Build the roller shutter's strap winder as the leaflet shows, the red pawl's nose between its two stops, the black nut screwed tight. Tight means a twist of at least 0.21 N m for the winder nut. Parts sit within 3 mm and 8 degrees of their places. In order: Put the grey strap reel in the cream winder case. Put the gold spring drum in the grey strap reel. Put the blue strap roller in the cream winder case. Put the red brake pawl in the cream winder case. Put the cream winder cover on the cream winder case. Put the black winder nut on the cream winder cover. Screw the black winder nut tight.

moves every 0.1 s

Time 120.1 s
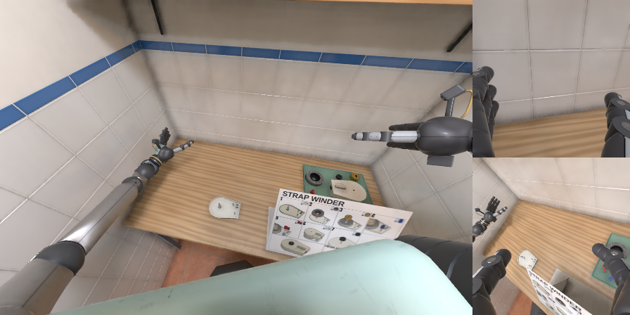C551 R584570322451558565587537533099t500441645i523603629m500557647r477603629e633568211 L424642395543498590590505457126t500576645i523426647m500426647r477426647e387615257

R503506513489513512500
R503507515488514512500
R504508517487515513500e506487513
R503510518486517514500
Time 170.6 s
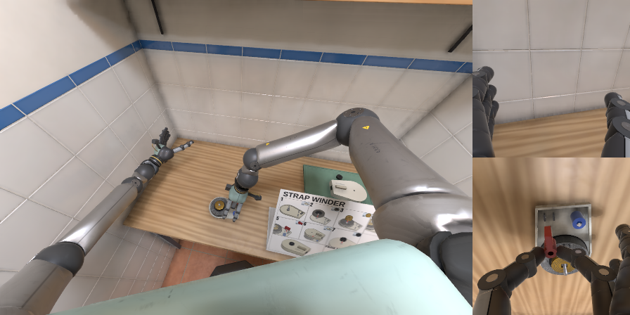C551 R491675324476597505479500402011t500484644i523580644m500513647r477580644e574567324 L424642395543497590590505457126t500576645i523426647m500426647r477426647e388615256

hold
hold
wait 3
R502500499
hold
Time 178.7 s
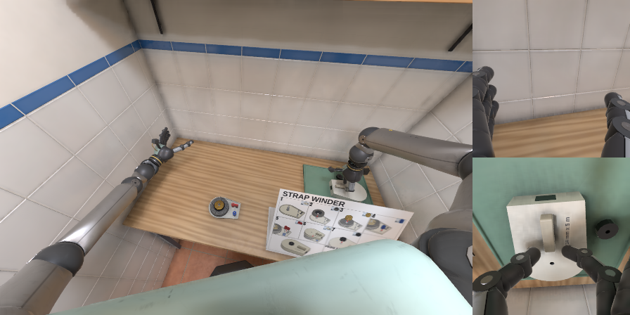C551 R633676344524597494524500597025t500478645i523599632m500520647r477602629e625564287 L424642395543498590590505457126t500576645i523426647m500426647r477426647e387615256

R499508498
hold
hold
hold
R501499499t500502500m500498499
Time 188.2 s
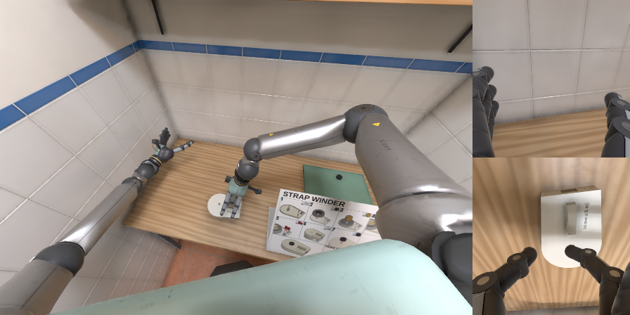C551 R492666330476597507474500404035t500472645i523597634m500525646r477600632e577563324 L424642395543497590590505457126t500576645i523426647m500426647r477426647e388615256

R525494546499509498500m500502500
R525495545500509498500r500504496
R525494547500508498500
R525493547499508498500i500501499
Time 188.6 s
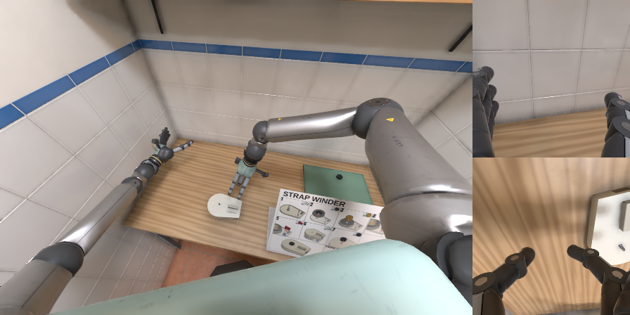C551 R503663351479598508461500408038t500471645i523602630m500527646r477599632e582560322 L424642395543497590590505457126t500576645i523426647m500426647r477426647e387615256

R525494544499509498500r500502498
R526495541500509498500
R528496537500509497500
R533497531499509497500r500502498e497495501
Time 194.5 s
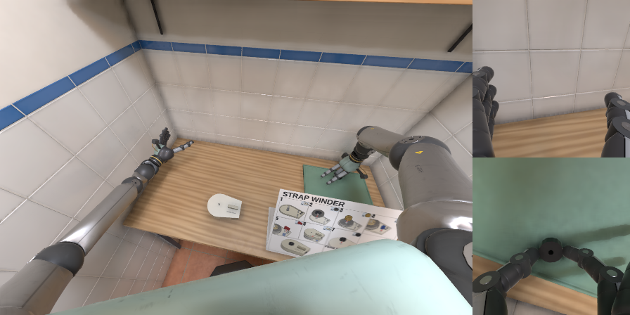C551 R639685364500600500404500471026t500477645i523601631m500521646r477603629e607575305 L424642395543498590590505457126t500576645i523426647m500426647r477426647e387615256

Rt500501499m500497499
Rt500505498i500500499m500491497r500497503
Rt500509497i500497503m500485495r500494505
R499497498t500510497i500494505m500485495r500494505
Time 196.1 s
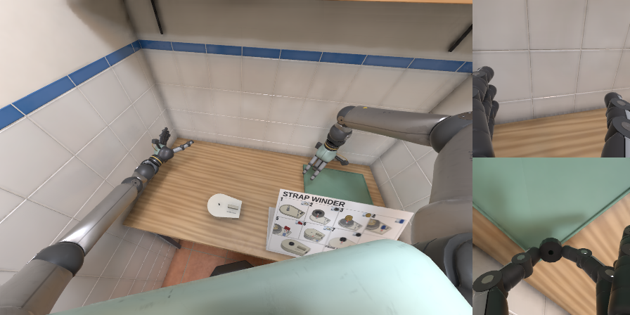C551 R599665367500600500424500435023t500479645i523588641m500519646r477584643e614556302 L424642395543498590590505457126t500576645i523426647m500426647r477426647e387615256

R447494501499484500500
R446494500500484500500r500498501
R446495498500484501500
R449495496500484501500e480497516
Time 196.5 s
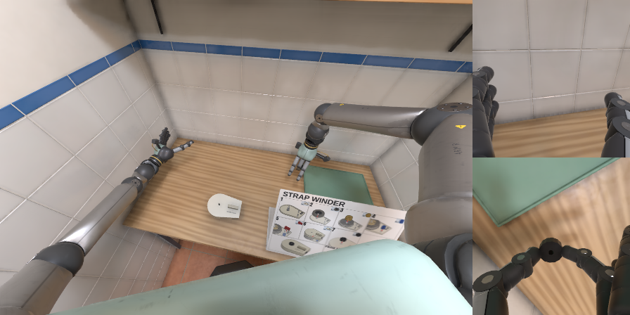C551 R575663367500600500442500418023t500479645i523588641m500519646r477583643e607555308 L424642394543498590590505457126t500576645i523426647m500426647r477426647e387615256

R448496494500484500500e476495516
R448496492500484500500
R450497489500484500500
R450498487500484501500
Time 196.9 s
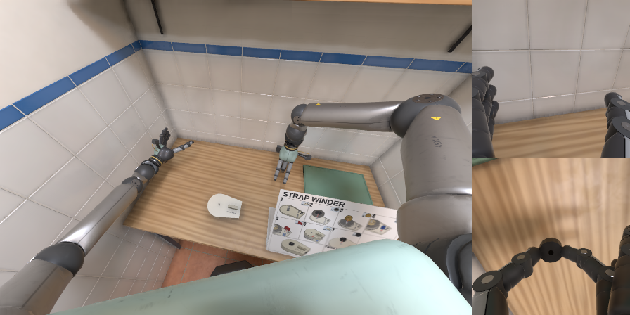C551 R553662363500600500464500407023t500479645i523588641m500519646r477582644e598554315 L424642394543497590590505457126t500576645i523426647m500426647r477426647e387615256

R452498486500484501500
R453499484500484500500
R452499481500484500500e470498514
R453499479500484500500
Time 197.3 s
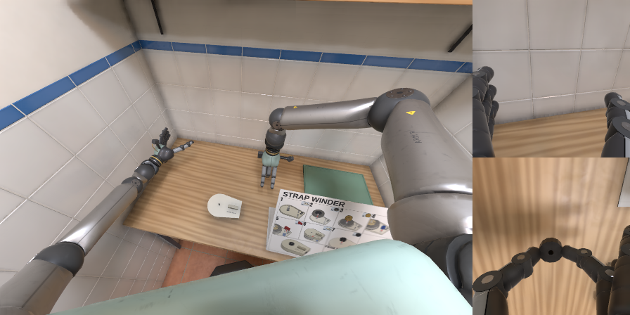C551 R531662356500600500488500401023t500479645i523588641m500519646r477582644e587553320 L424642394543497590590505457126t500576645i523426647m500426647r477426647e387615256

R453500477500484500500
R454501475500484500500
R455502473500485501500
R455502472500484501500
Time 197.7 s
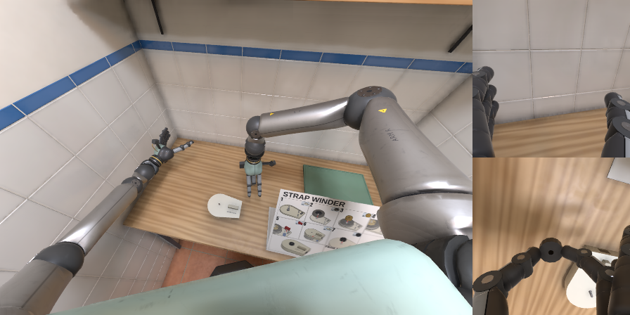C551 R511663345500600500513500401023t500479645i523588641m500519646r477582644e574554325 L424642394543497590590505457126t500576645i523426647m500426647r477426647e388615256

R455502471500484500500e461502507
R454502471500484500500e456500506
R455502471500484500500e458502503
R457501472500484500500
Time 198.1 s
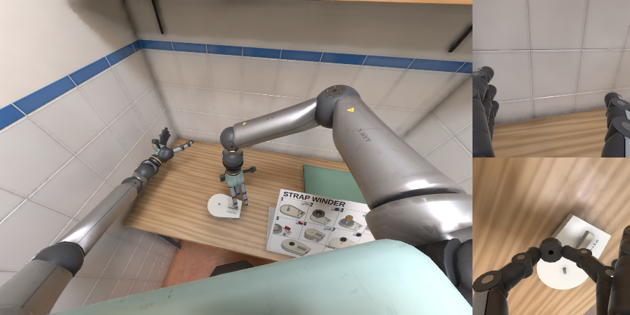C551 R490664333500600500537500407023t500479645i523588641m500519646r477582644e557555328 L424642394543497590590505457126t500576645i523426647m500426647r477426647e388615256

R460502473500485501500
R464502476500487501500
R473501481500490500500
R483500488500494500500
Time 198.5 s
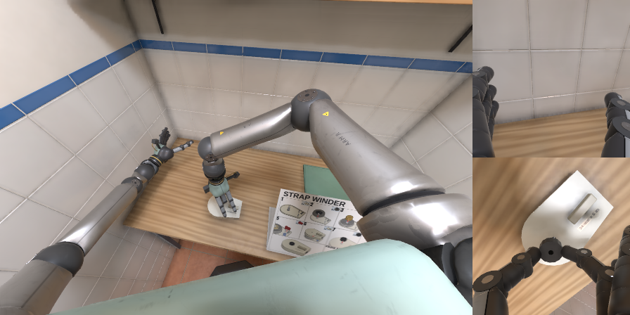C551 R476665324500600500553500415023t500479645i523588641m500519646r477582644e542557327 L424642395543497590590505457126t500576645i523426647m500426647r477426647e388615256

R492500493500497500500
hold
hold
hold
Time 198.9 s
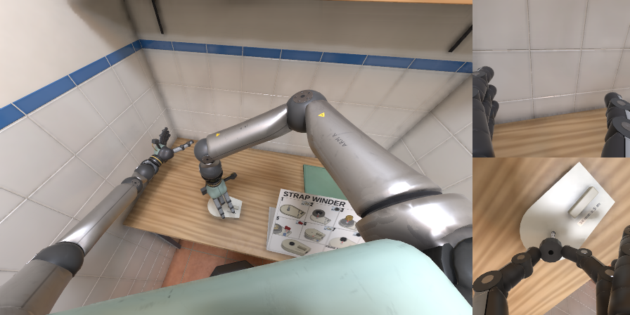C551 R475665323500600500554500416023t500479645i523588641m500519646r477582644e539557326 L424642395543497590590505457126t500576645i523426647m500426647r477426647e388615256

hold
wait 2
R503500500
hold
hold
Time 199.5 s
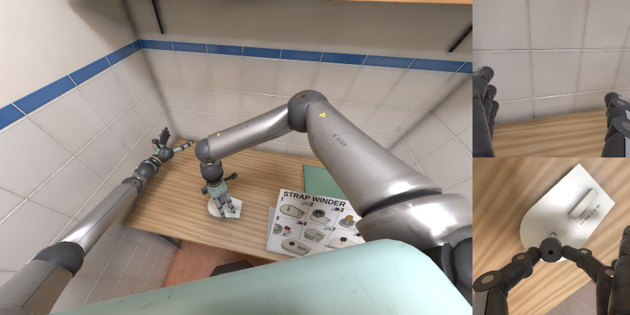C551 R475665323500600500554500416023t500479645i523588641m500519646r477582644e540557327 L424642394543497590590505457126t500576645i523426647m500426647r477426647e388615256

hold
R500503498
R500506497
R500508496
R501509496
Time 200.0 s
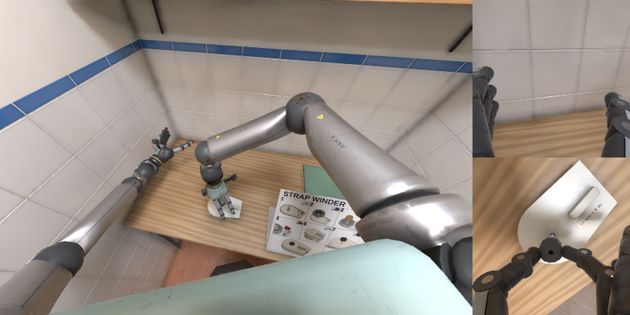C551 R475668322500600500554500416023t500479645i523588641m500519646r477582644e539559326 L424642395543497590590505457126t500576645i523426647m500426647r477426647e388615256

R501511497
R501512499
R501511499
R501510499
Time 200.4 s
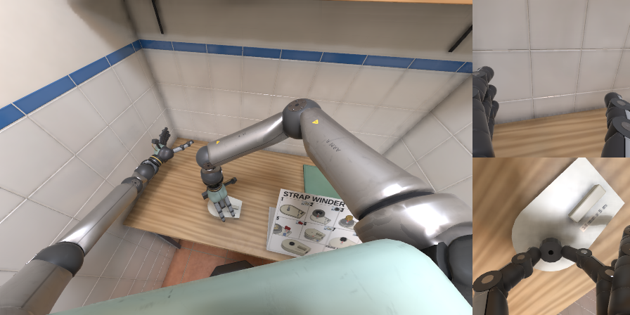C551 R475673322500600500554500416023t500479645i523588641m500519646r477582644e538562326 L424642395543497590590505457126t500576645i523426647m500426647r477426647e388615256

R501509499
R501508499
R501504499
hold
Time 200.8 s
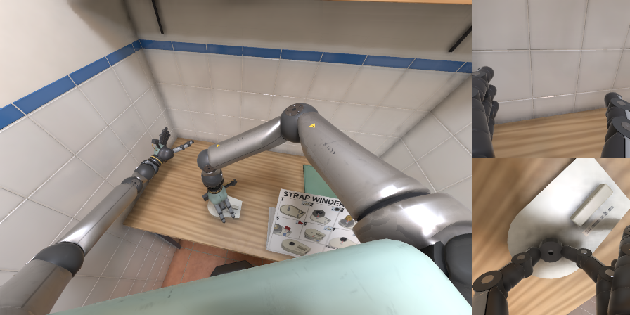C551 R475677322500600500554500416023t500479645i523588641m500519646r477582644e537565325 L424642394543497590590505457126t500576645i523426647m500426647r477426647e388615256

hold
R501499499t500511496m500483494r500498501
R501500499500505500500t500512495m500482493
R501502499500513500500
R501503499501527500500
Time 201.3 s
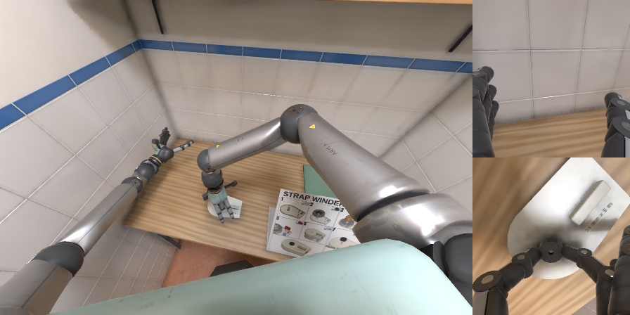C551 R474677322500600500546500411022t500479644i523588641m500519646r477581644e538566325 L424642395543497590590505457126t500576645i523426647m500426647r477426647e388615256

R502503499501539500500
R502502499500545500500
R502502499500546500500
R501503498501546500500
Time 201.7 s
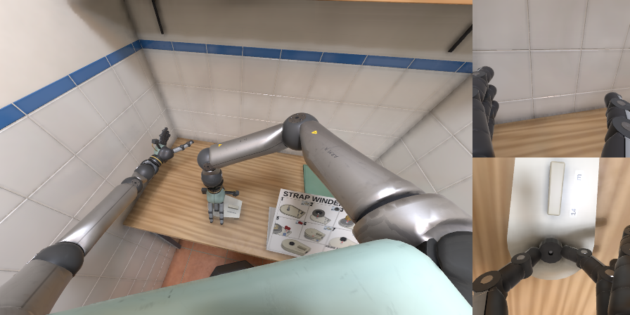C551 R474677322500600500485500401022t500479644i523588641m500519646r477581644e540572325 L424642395543497590590505457126t500576645i523426647m500426647r477426647e388615256

R501503498501546500500
R502502498501545500500
R502502498501545500500
R502503498500545501500
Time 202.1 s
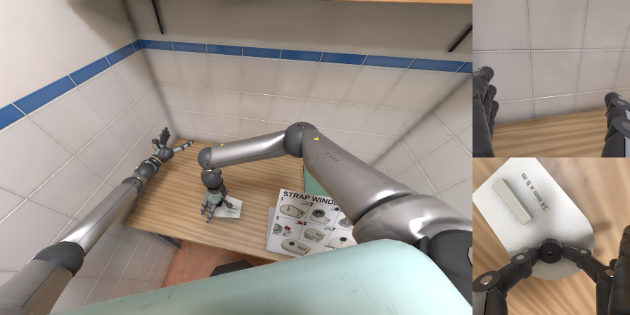C551 R474677322501600500426501433022t500478644i523588641m500518645r477581644e542578323 L424642395543497590590505457126t500576645i523426647m500426647r477426647e388615256

R501503497500546501500
R501502497501546500500
R501502497501546500500
R502503498500545500500
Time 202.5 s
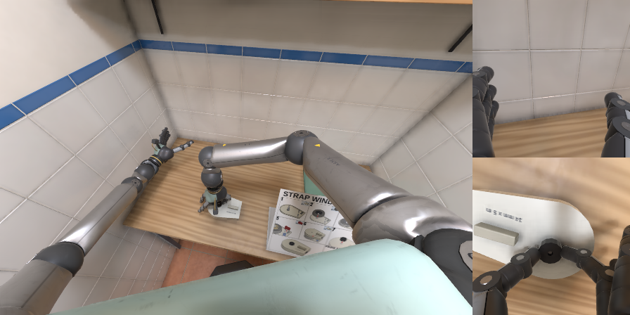C551 R474677322500600500400500495022t500478644i523588641m500518645r477581644e544584321 L424642395543497590590505457126t500576645i523426647m500426647r477426647e388615256

R502503498500545500500
R501502498501546500500
R501502498501545500500
R501503498500546501500
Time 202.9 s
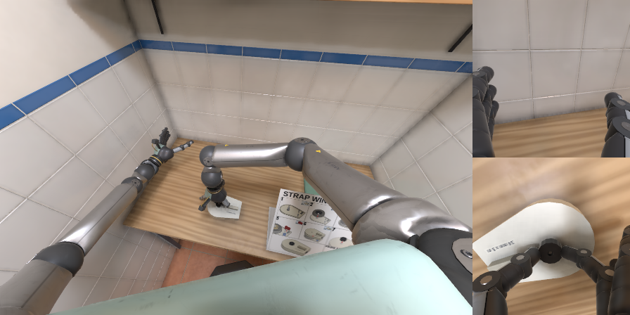C551 R474677322500600500419500559022t500478644i523588641m500518645r477581644e545589319 L424642395543497590590505457126t500576645i523426647m500426647r477426647e388615256

R501503498500546501500m500484495
R501502498500534500500t500506499m500492498
Rt500499500i500501500m500499500
R500502498500501500500m500500499
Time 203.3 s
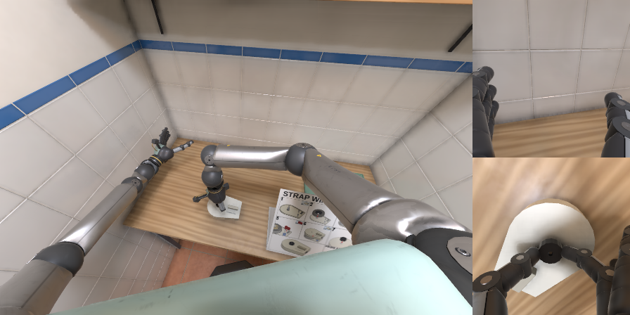C551 R475677322500600500455500589024t500478644i523588641m500519646r477581644e546592318 L424642395543497590590505457126t500576645i523426647m500426647r477426647e388615256

R500501498500496500500m500499500
R501498498500484500500m500499500
R501496499500467500500t500499500m500499500
R502496499500458500500t500496500m500503500
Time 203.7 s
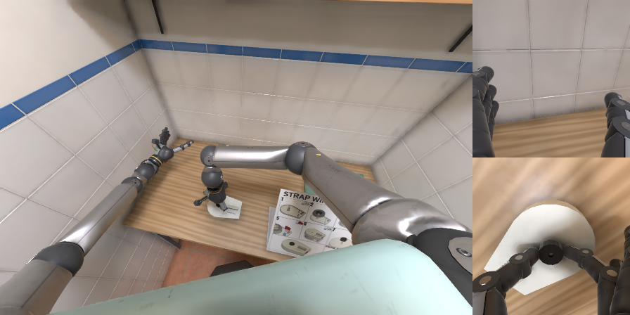C551 R475677322500600500433500574027t500476644i523588640m500521646r477581644e545591318 L424642395543497590590505457126t500576645i523426647m500426647r477426647e388615256

R501497499499456500500t500493500i500506496m500507500r500510494
R501498499499454500500t500493500i500510493m500508500r500516490
R501499499499455500500t500496500i500510492m500505500r500517489
R502499499499455500500t500499500i500507494r500511492
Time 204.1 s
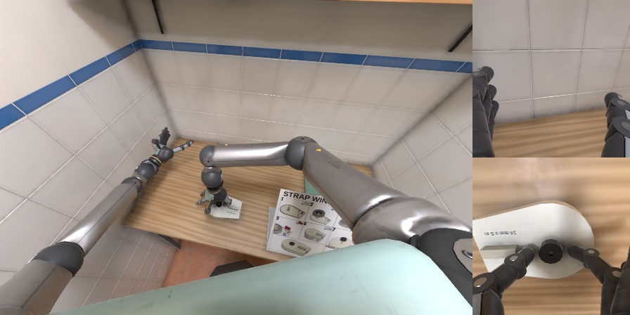C551 R475677322500600499401500515041t500470644i523597634m500528646r477594636e545587320 L424642395543497590590505457126t500576645i523426647m500426647r477426647e388615256

R501498500500455500500r500507494
R501499500500456500500i500506495r500504496
R501499500499455500500
R502499499499456500500i500507494r500503498
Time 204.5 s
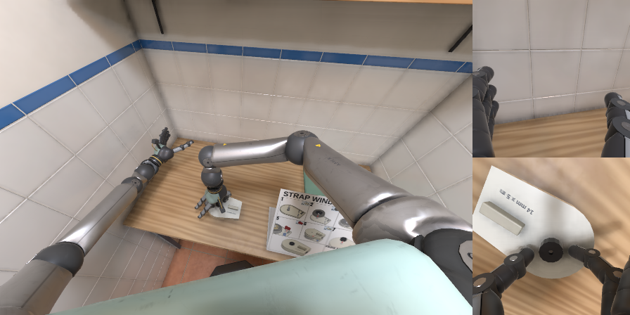C551 R474676322500600499414500449041t500470644i523600632m500528646r477598633e544583322 L424642395543497590590505457126t500576645i523426647m500426647r477426647e388615256

R502499499500454500500i500503497
R501500499500454500500r500504496
R501499499499455500500r500503497
R501499499499455499500
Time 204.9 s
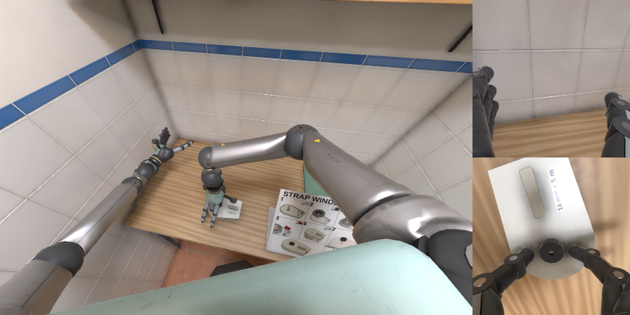C551 R475676322500600500466500406041t500470644i523602629m500528646r477601630e543579323 L424642395543497590590505457126t500576645i523426647m500426647r477426647e388615256

R501499500500455500500
R501499499499455500500
R502499499499456500500
R501499499500455500500
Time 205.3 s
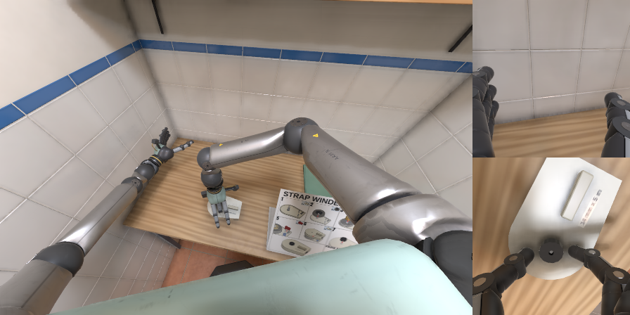C551 R475676322501600500533500406041t500470644i523602629m500528646r477602629e541574324 L424642395543497590590505457126t500576645i523426647m500426647r477426647e388615256

R501499500500463500500
R501499499500481500500
R501499499500496500500
hold
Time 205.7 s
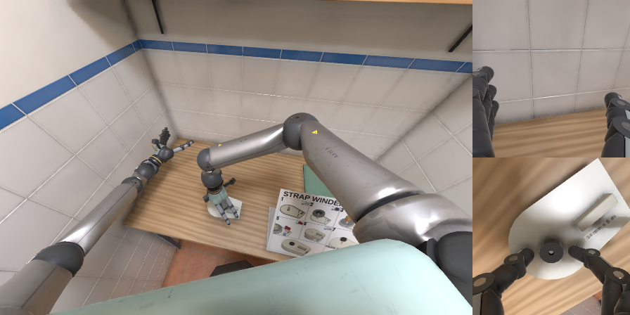C551 R475676322501600501562500422041t500470644i523603629m500528646r477602629e540571325 L424642395543497590590505457126t500576645i523426647m500426647r477426647e388615256

hold
Rt500502500m500497500
Rt500504500m500496500
R501500499500501500500m500496500
R501500499500502500500t500504500m500496500
Rt500504500m500496500
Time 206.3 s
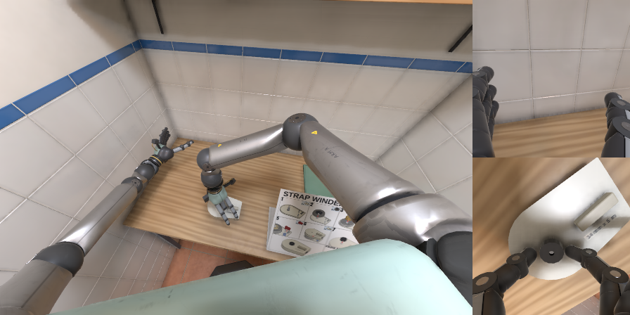C551 R474677322501600500561500421033t500474644i523603629m500524646r477602629e540572325 L424642395543497590590505457126t500576645i523426647m500426647r477426647e388615256

R501499499500502500500t500504500m500496500
R501499499500505500500t500504500m500496500
R501499499500509501500t500504500m500496500
R501499499501518501500m500501500
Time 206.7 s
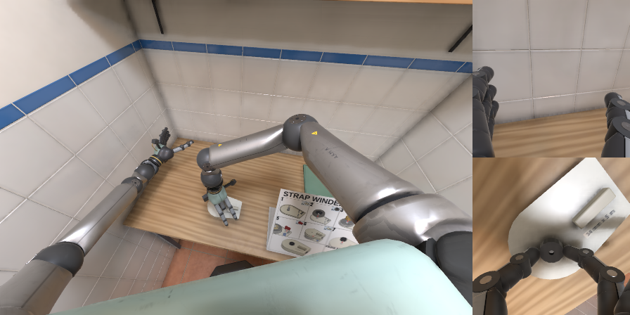C551 R474676322500600500555500416026t500478644i523603629m500521647r477602629e541572324 L424642395543497590590505457126t500576645i523426647m500426647r477426647e388615256

R501500499501531500500t500501500m500498499
R501502499501541500500t500505499i500497502m500490497r500497502
R502503499501545501500t500509497i500494505m500482494r500494505
R502503499501545501500t500512496i500494505m500480493r500494505
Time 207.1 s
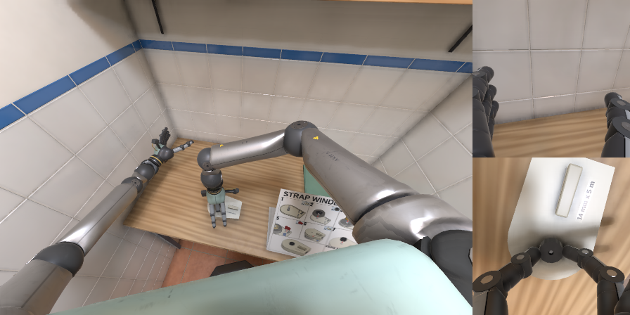C551 R474677322500600501502501400024t500478645i523600631m500520646r477600631e542578323 L424642395543497590590505457126t500576645i523426647m500426647r477426647e388615256

R502502499501545500500t500512496i500494505r500494505
R501502499501544500500t500512496i500494505r500494505
R501502499501545500500i500493505r500493505
R502502499501545501500i500493504r500493504
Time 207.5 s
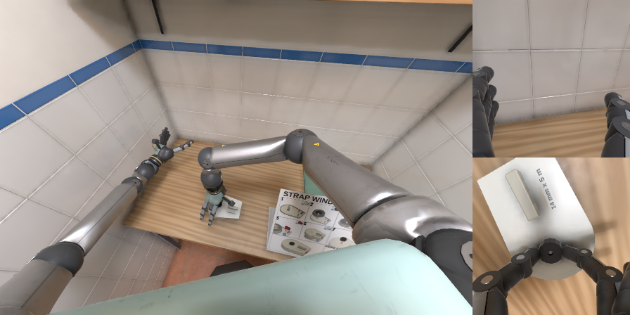C551 R474677322501600501439501421023t500478644i523593637m500519646r477593637e543583322 L424642395543497590590505457126t500576645i523426647m500426647r477426647e388615256

R502502498501546501500i500493504r500493504
R501502498501545500500i500493504r500493504
R501503498501545500500i500493504r500493504
R501503498501545500500i500493504r500493504
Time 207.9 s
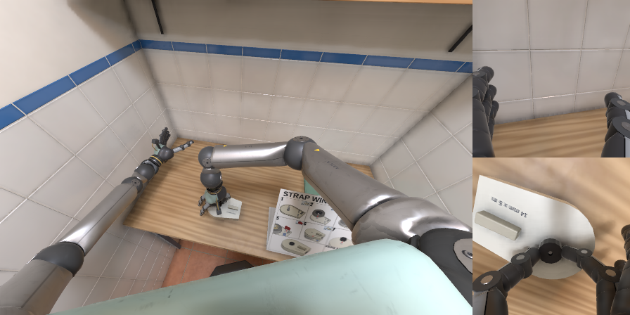C551 R474677322501600501402501478023t500478644i523584642m500519646r477584642e544588320 L424642395543497590590505457126t500576645i523426647m500426647r477426647e388615256

R501502498501544501500i500494503m500483494r500494503
R501502498501545501500
R501502498501545500500
R501502498501544500500
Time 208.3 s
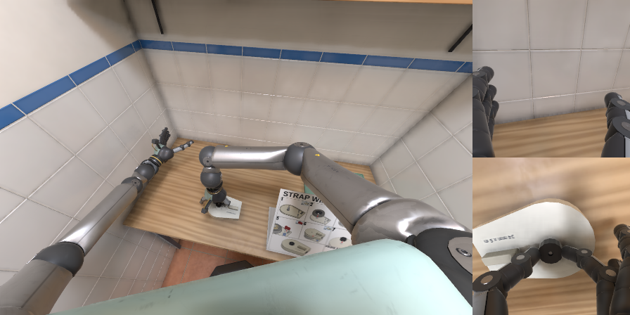C551 R474677322501600501411501545023t500478644i523579645m500519646r477579645e544592318 L424642395543497590590505457126t500576645i523426647m500426647r477426647e388615256

R501502498501545501500
R500502498501545501500
R500503498501539501500t500508498m500489497
R500503498500522500500t500502499m500497499
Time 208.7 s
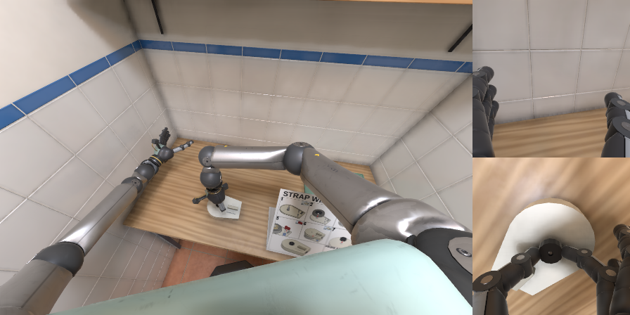C551 R474677322501600501456500590023t500478644i523579645m500519646r477578645e544592318 L424642395543497590590505457126t500576645i523426647m500426647r477426647e388615256

R501503498500505500500t500499500m500501500
R500502498500497500500
R501500499500489500500
R501496499499473500500t500499500
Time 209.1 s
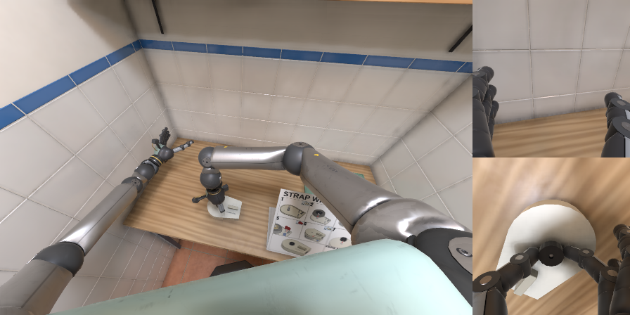C551 R475678322502600501454500589027t500477644i523579645m500521646r477578645e544591318 L424642395543497590590505457126t500576645i523426647m500426647r477426647e388615256

R501495499499461500500t500497500m500502500
R501496499499457500500t500493500i500508496m500506500r500508496
R501498499499456500500i500514492m500508500r500514492
R502499499499456500500t500496500i500514492m500505500r500516490
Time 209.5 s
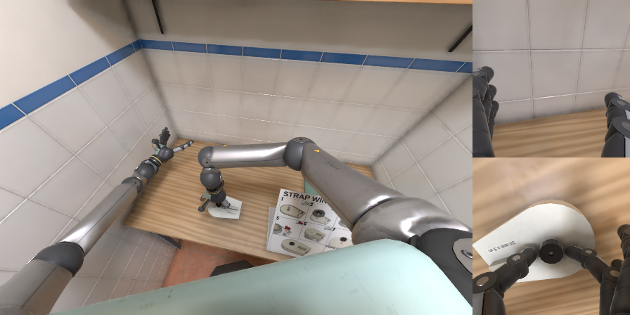C551 R474677322501600501410501544036t500472645i523585642m500526646r477585642e544588320 L424642395543497590590505457126t500576645i523426647m500426647r477426647e388615256

R501498500499456500500i500513491r500513491
R502499500499456499500i500511492r500511492
R501499499499456500500i500509493
R501499499499456500500r500505496
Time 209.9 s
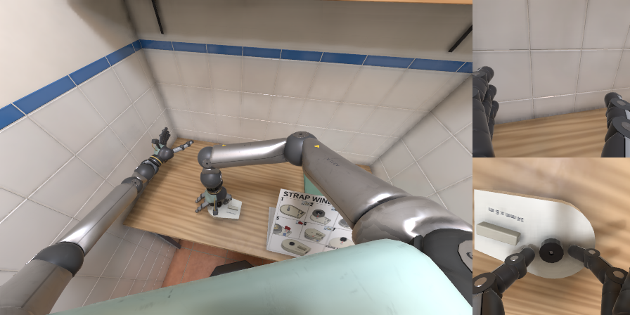C551 R474677322501600501402501478040t500471645i523600632m500528646r477600632e544584321 L424642395543497590590505457126t500576645i523426647m500426647r477426647e388615256

R501499500499456500500
R501499499499455500500r500502498
R501500499499455500500i500501499
R501499499499455499500
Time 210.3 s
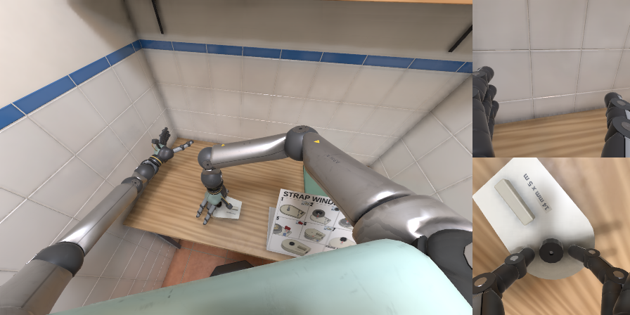C551 R474677322500600500438501422040t500471645i523602630m500528646r477602629e543580323 L424642395543497590590505457126t500576645i523426647m500426647r477426647e388615256

R501499499500455500500
R501499499499455500500
R502499500499455500500
R501499500499455500500
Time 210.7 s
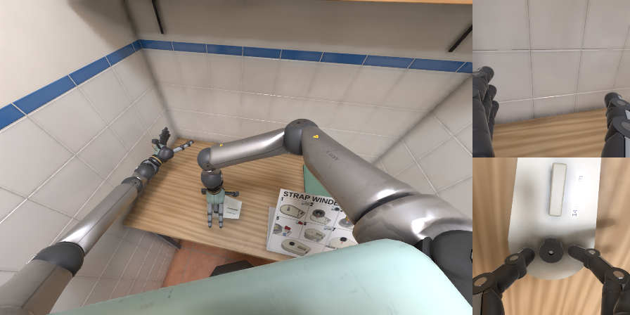C551 R474677322500600500502500400040t500471645i523602629m500528646r477602629e541575324 L424642395543497590590505457126t500576645i523426647m500426647r477426647e388615256

R501499499499456500500
R501499499499457500500
R502499499500464499500
R501499499500482500500
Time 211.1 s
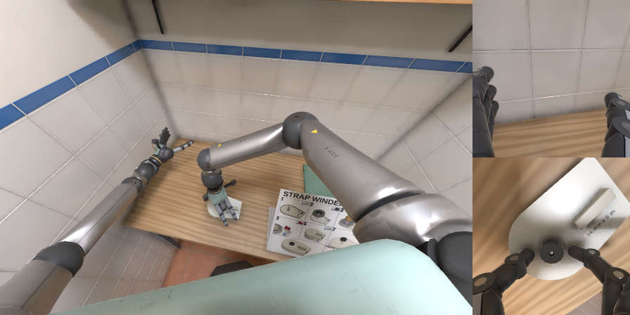C551 R474677322501600500560500420040t500471645i523603629m500528646r477602629e539570325 L424642395543497590590505457126t500576645i523426647m500426647r477426647e388615256

R501499499500495500500
hold
hold
Rt500502500m500498500
R501499500500501500500t500504500m500496500
